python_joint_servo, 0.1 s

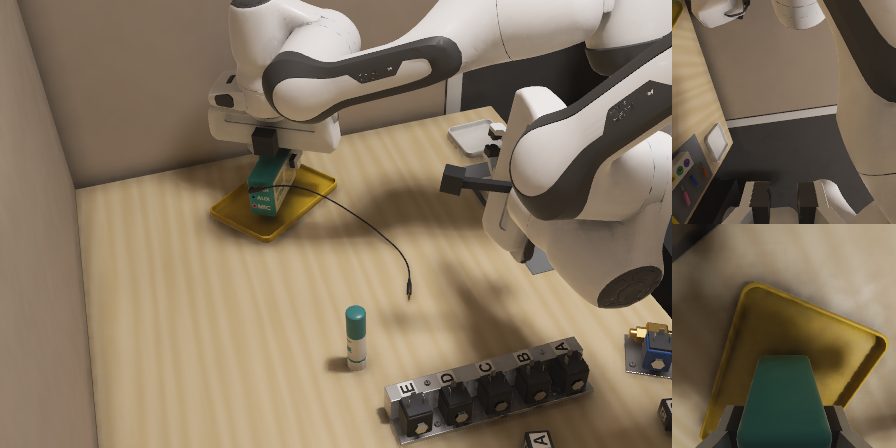R joints -121 -72 108 91 67 72 89, 731 -280 67, -3 -6 -100, -92 40 0, 40. L joints -10 9 41 142 126 65 102, 466 -33 226, 20 -98 -1, -15 -5 99, 16. Camera 755 784 818, -8 -76 -64, -99 13 -4
right.servo_j([-2.116, -1.259, 1.893, 1.581, 1.174, 1.260, 1.545])
right.gripper.move(0.040)
left.servo_j([-0.179, 0.156, 0.724, 2.481, 2.200, 1.132, 1.773])
left.gripper.move(0.016)

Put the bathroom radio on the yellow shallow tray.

right.servo_j([-2.117, -1.266, 1.903, 1.595, 1.186, 1.242, 1.532])
right.gripper.move(0.000)
